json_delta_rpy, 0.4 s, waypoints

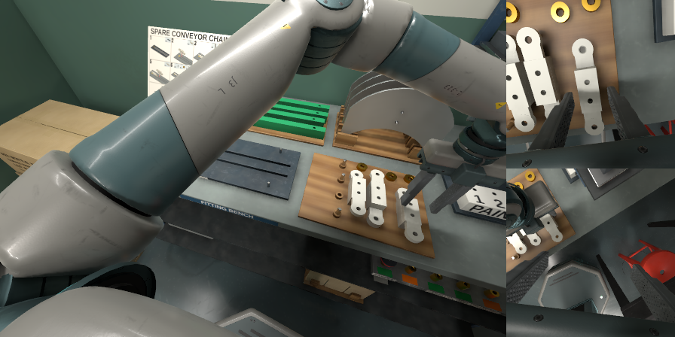R 420 -283 312, 7 -10 -99, -54 -84 4, 128. L 555 -204 76, 0 0 -100, 9 -100 0, 52. Base. Head 26 48. Camera 126 32 513, 61 29 -74, 43 -90 0

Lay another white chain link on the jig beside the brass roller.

{"right": {"position": {"x": 0.1, "y": -0.3, "z": -0.2}}, "left": {"position": {"x": -0.6, "y": 5.1, "z": -39.6}, "rotation": {"roll": -0.1, "pitch": 0.0, "yaw": -0.1}}}
